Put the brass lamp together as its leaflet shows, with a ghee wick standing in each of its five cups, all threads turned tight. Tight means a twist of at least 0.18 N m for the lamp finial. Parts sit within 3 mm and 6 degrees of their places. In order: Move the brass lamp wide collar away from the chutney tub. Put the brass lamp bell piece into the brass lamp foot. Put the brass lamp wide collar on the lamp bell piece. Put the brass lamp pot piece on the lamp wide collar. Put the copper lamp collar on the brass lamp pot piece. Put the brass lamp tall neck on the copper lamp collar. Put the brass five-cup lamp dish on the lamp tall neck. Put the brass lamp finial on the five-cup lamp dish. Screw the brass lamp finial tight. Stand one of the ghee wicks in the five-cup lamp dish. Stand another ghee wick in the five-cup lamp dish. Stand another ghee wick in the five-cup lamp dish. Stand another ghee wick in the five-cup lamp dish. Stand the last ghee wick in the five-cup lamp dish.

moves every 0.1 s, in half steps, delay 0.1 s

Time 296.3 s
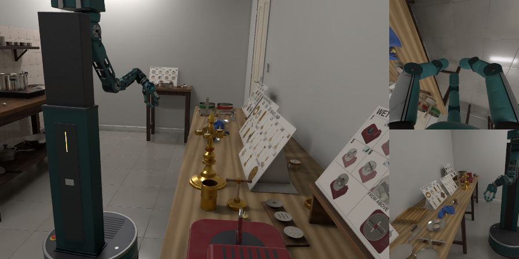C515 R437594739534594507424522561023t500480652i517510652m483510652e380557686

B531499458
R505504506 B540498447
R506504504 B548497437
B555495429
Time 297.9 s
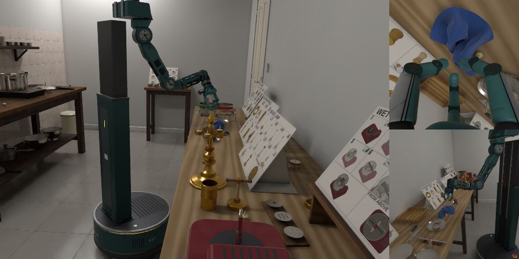C515 R541594735529594482485523596023t500480652i517510652m483510652e463556734

B513498490
R494496501
hold
hold
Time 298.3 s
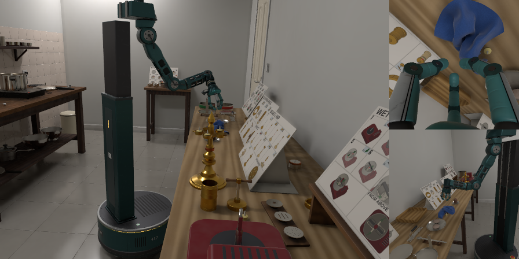C515 R544594736529594482486523596023t500480652i517510652m483510652e466556736

hold
hold
hold
hold
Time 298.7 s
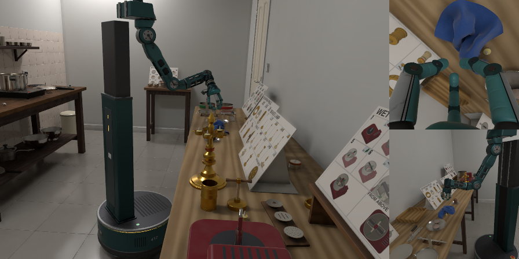C515 R544594735529594482487523597023t500480652i517510652m483510652e466556735

hold
R491506513500498500500 B500500500
R487516528500496500500
R488526545499492498500
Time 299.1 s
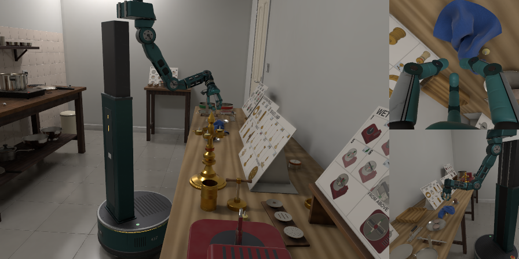C515 R542596738530594482486523596023t500480652i517510652m483510652e465557736

R494530558498488496500
R495534560499484498500
R496534553503484501500
R494530538503488501500
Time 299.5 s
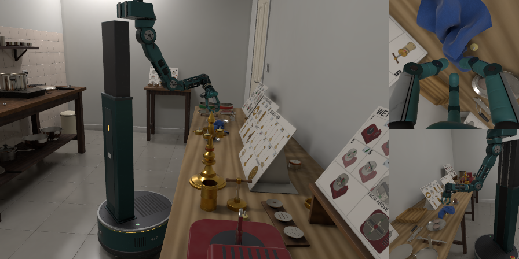C515 R541603750532594485476523594023t500480652i517510652m483510652e463557740

R493524523503492501500
R494514512
hold
hold
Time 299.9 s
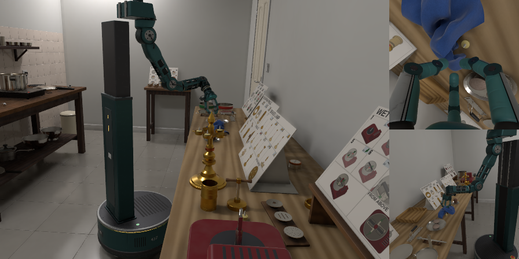C515 R540606753532594488472522594023t500480652i517510652m483510652e462557741

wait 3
R499500498
hold
R499500498
hold
hold
R499522498t500502500i498499500m502499500
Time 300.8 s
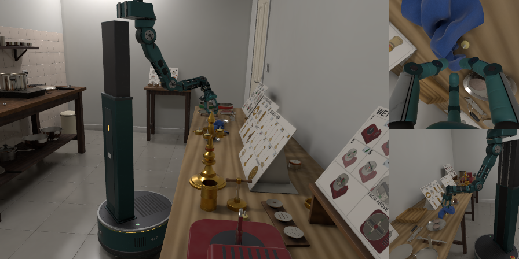C515 R540606753532594488472522594023t500480652i517510652m483510652e461557741

R499546498498498501500t500504500i496498500m504498500
R499564498t500504500
R500570500t500501500i499499500m501500500
R500560500t500506498i492495496m508495496
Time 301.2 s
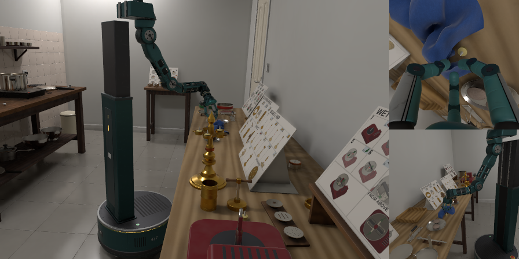C515 R540619752532594487471523593016t500484652i514508652m486508652e462557741

R502544499t500502500i498499500m501499500
R500532500t500504499i495497498m505497498
R500526500501500502500t500508496i490494494m510494494
R500514500t500499501i502501501m498501501
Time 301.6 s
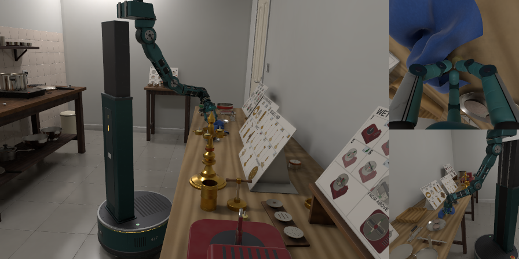C515 R540627752531594487471522593003t500489651i508505650m492505650e465555742

hold
Rt500495503i507504504m493504504
Rt500498501m497502502
Ri502501501
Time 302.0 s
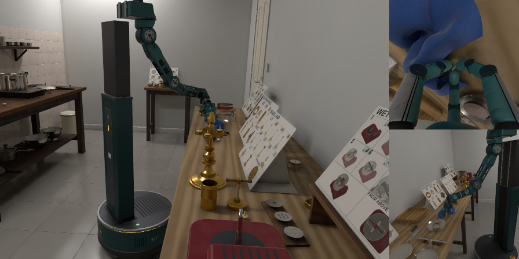C515 R540627752531594487471522593012t500485653i512507652m487507653e465555742

hold
Ri502501501
R502500499
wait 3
R502502499t500505500i497498501m505497500
hold
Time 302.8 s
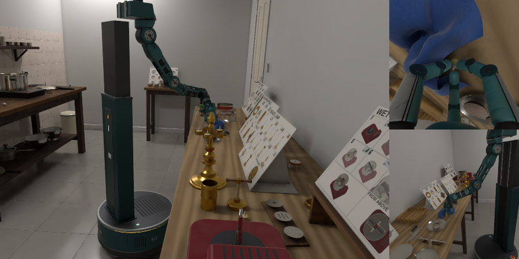C515 R540627752531594487471522593011t500486653i512507652m488507653e465555742

Rt500505500i496498501m505497500
Rt500504500i495497500m505497500
Rt500500499m501499499
Rt500500499i495497499
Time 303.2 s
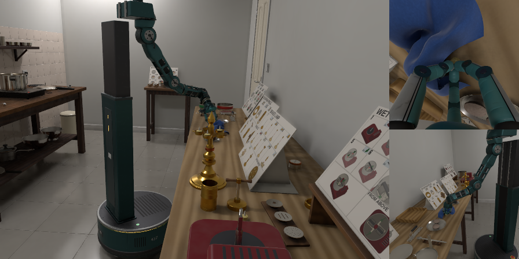C515 R541627752531594487471522593002t500489654i507504653m491505654e465555742

Rt500505498i497498498m506497497
Rt500509496i495497496m510494495
R500500500t500511496i493496495m512492494
Rt500509496i495497497m510494495
R500490500i497498498
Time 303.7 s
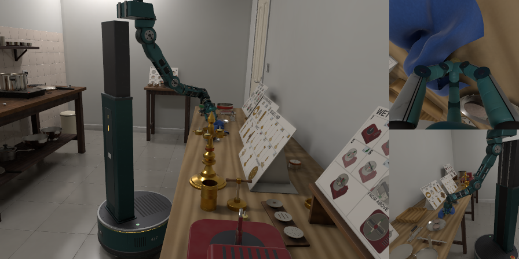C515 R541627752531594487471522593000t500491653i503502651m493504653e465555742

R500470500m509493494
R500450500m510493494
R500440500m510493494
R488444508500494500500m510492494
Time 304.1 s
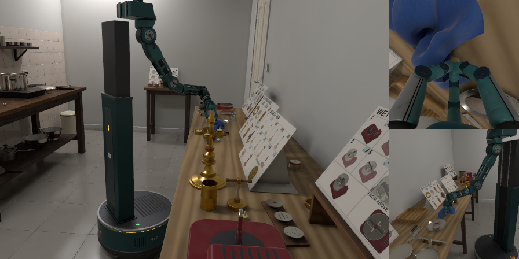C515 R541621752531594487471522593000t500491653i503502651m492504653e463556741

R472454525500484500500t500510495i496498498m511492493
R453464540500474500500t500511494i495497497m512491492
R436472548500468500500m512490491
R424476550500466500500m512490491
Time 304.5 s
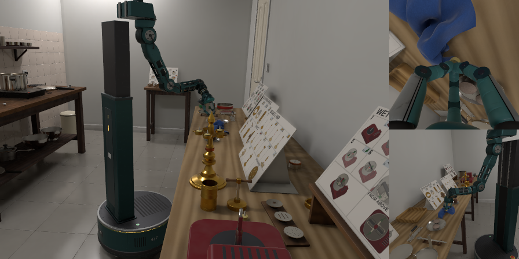C515 R533610759533594492458522588000t500491653i503502651m493504653e452562738

R418478546502464499500t499510495m512490492
R416476538504464498500t499510495m511490492
R414474532504462500500t499511495i496497498m511490492
R414472528503462501500t499511495m511490492
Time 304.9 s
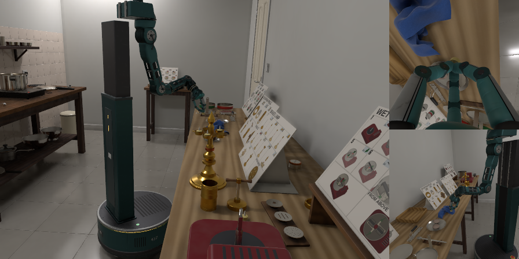C515 R515604768535594503436522574000t500491653i503502651m493504653e438566731

R415470523503464501500t499511494i497497498m511489492
R417470517504464500500t499511494m511489492
R420470514504464500500t499511494m511489492
R423468510503464501500t499511494i497498498m511489491
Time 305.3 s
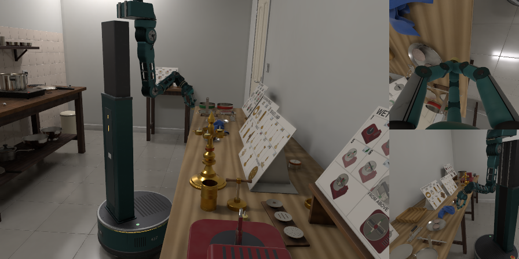C515 R496598773533593514418520554000t500491653i503502651m493504653e428568721

R428468508503464501500t499511494m511489491
R435470507503464501500t499511494m511489491
R438472505503466501500t499511494i498498498m511489491
R449476504503472501500t499511494i498498499m511488492
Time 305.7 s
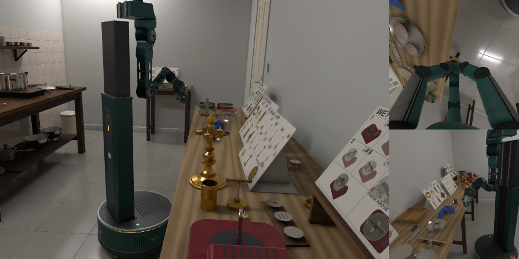C515 R480591775528593524407520530000t500491653i503502651m493504653e423568711

R463480502503480501500t499511494m511488492
R479488501503488501500t499510495i499499500m510489493
R492496502t499508496i500499500m509491494
Rt499508496m509491494
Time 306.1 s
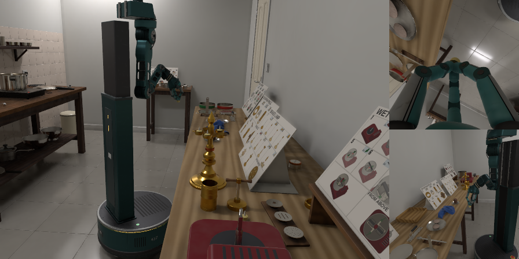C515 R473587776524593529404520518000t500491653i503502651m492504653e422568707

Rt499508496m509491494
Rt499508495m510490493
Rt499509495m510490493 B498500502
Rt499509495m510490493 B493500507
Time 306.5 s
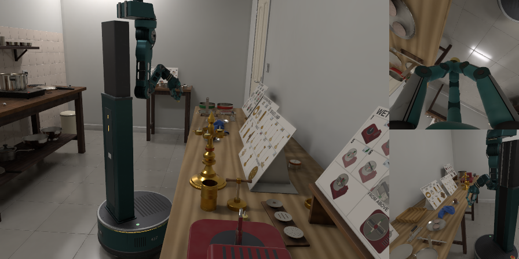C515 R473587776524593529404519518000t500491653i504502652m492504653e422568707

Rm510490493 B486500514
R496498497m510491493 B479500520
Rt499509496m509491494 B472499527
Rt499509496m509491494 B465499534
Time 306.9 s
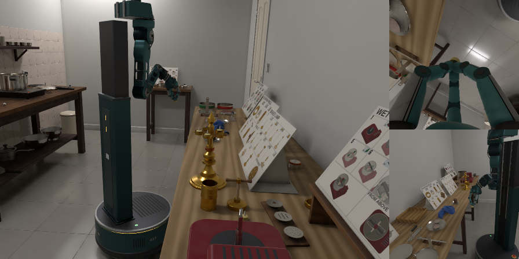C515 R466587776522593530403519514000t500491653i504502652m493504653e418568705

Rm510490493 B458499540
R497498499t499509495m510490493 B452498546
Rt499509495m510490493 B447498553
Rt499509495m510490493 B443497557
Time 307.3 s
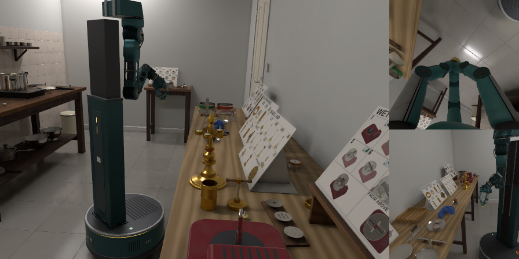C515 R439587769518593533402519500000t500491653i504502652m493504653e400568691

Rt499508496m509491494 B439497561
R499500498500498500500t499508496m509491494 B435496564
Rm510491493 B432496568
Rt499509496m510490493 B431495569
